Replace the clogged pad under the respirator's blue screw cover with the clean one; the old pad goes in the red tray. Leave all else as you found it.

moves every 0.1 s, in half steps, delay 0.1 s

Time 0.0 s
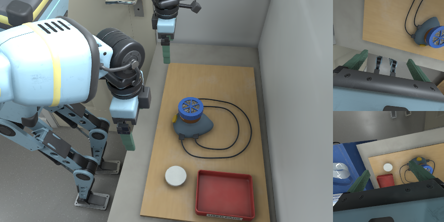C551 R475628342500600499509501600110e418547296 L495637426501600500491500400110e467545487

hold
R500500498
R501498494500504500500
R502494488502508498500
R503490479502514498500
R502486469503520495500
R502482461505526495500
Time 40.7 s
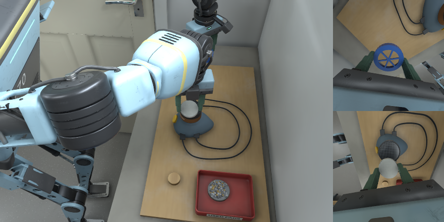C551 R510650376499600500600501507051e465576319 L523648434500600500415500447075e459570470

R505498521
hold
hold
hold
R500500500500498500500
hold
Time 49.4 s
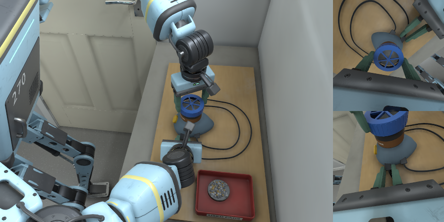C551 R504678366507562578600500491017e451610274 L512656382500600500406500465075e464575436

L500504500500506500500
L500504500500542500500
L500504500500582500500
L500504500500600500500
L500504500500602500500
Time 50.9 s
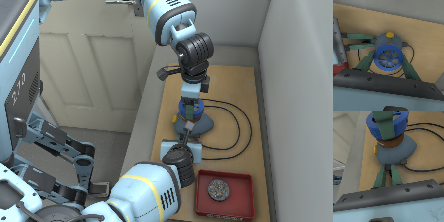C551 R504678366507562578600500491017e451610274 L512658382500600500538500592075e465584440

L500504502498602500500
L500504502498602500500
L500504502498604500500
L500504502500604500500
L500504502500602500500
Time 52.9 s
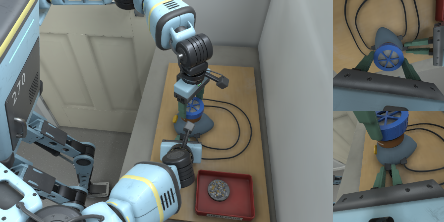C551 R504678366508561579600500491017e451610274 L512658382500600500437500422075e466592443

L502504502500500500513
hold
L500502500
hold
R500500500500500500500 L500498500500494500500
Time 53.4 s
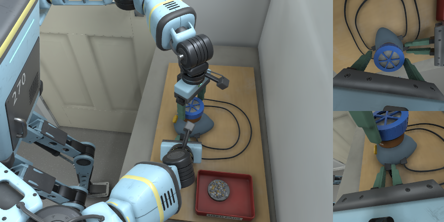C551 R504678366507561579600500491017e451610274 L512659382500600500437500423088e466592443

L500500500500456500500e500490500
L500500500500416500500
L500500500500398500500
L500498500500394500500
L500500500500396500500
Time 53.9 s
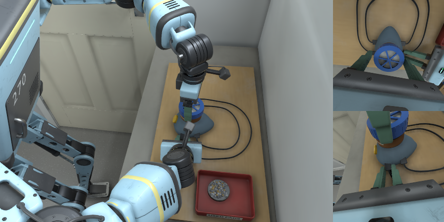C551 R504678366507561579600500491017e451610273 L512658382500600500484500401088e466591443

L500500500500396500500
L500502500500394500500
L500500500500394500500e499490496
L500500500500394500500
L500500498500396500500
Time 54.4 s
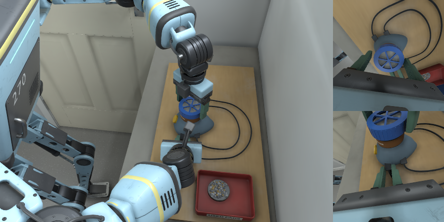C551 R504678366507561579600500491017e451610274 L512659382500600500574500433088e466589442

L500502500500396502500
L500498500500394500500
L500500500500394500500
L500500500500396500500e499488496
L500500500500394500500
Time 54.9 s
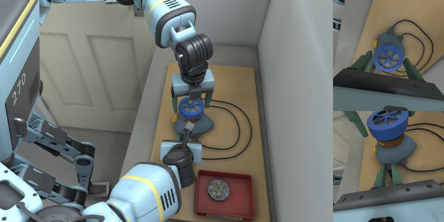C551 R504678366507561579600500491017e451610274 L512659382500600500594500535088e466587442

L500500500500394500500
L500500500500394500500
L500500500500394500500
L500500500500396502500e497486492
L500500500500402502500
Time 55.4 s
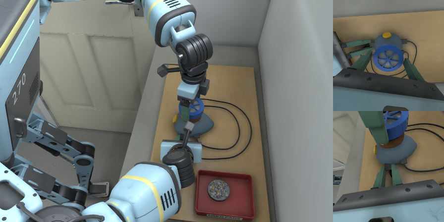C551 R504678366507561579600500491017e451610274 L512658382500600500531500595088e466585441

L500500500500440500500
L498502500500478500500
hold
hold
L500500500500502500460
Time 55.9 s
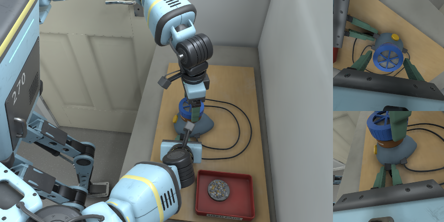C551 R504678366507561579600500491017e451610274 L512658382500600500483500599088e465583440

L500500500500500500460
L500500500500500500460
hold
hold
L500502500500500500460
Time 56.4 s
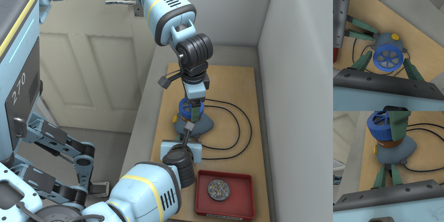C551 R504678366507561579600500491017e451610274 L512658382500600500484500599076e465583440

R500500500 L500502500502500500490
L500502500502500500490
L500502502500508500490
L500502502500544500500
L500502502500584500500
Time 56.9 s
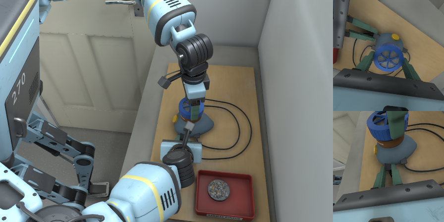C551 R504678366507562578600500491017e451610274 L512658382500600500486500599075e465583440

L500502500500602500500
L500502500500606500500
L500502500500608500500
L500502500500606498500
L500502500498606498500
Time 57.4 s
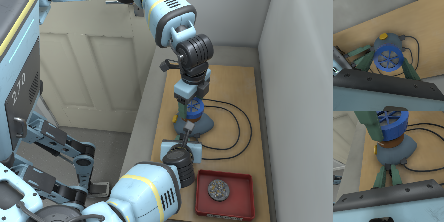C551 R504678366507561579600500491017e451610274 L512659382500600500569500572075e466586441

L500502500498606500500
L500504500498606500500
L500504500498606500500e501504504
L500504500498606500500
L500504500498606500500
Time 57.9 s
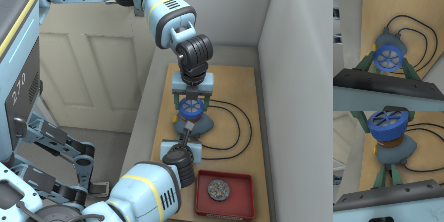C551 R504678366507561579600500491017e451610274 L512659382500600501598500481075e466588442

L500504500498606500500
L500504500498606500500
L500504500498606500500
L500504500498606500500
L500504500498606500500
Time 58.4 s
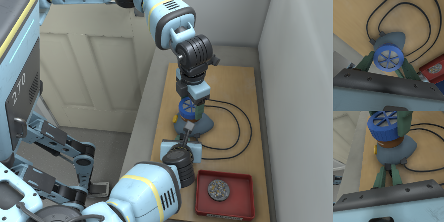C551 R504678366507561579600500491017e451610274 L512659382500600501527501404075e466591443

L500504500498602500500
L500504500498584502500
L500504500498564502500e500498500
L500504500498536500500
hold
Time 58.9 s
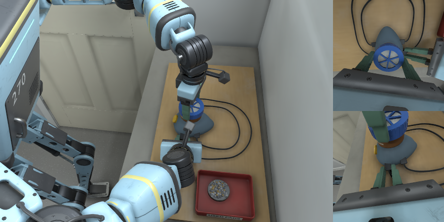C551 R504678366507562579600500491017e451610274 L512659382501600500455501411075e466591443

hold
L500504500498532502500
L500504500500560502500
L500504500500544502500
L500504500498516502500
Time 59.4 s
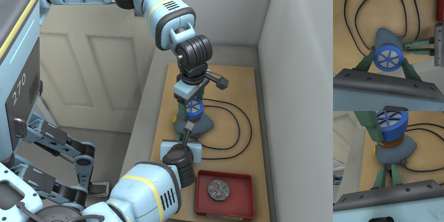C551 R504678366507561579600500491017e451610274 L512659382501600500432501427075e466591443

hold
hold
L500504500500500502513
hold
L500502500
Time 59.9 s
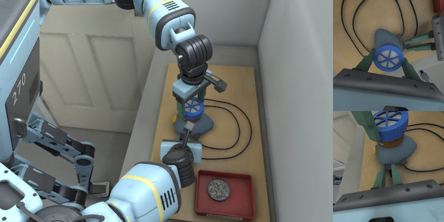C551 R504678366507561579600500491017e451610274 L512659382501600501427501432080e466592443

hold
L500498500498492500500
L500500500500460500500
L500500500500424500500
L500500500500408500500
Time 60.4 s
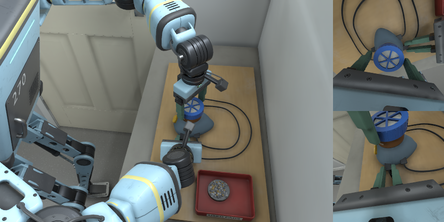C551 R504678366507561579600500491017e451610274 L512659382500600500443500418088e466592443

L500500500500406500500
L500500500500406500500
L500500500500404500500
L500500500500404502500
L500500500500406502500e499490494
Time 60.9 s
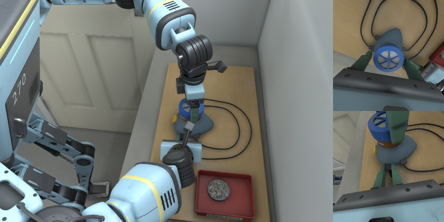C551 R504678366507561579600500491017e451610274 L512659382500600500529500404088e466591443

L500500500500406500500
L500500500500412500500
L498502500500446500500
L500500500500480500500
hold
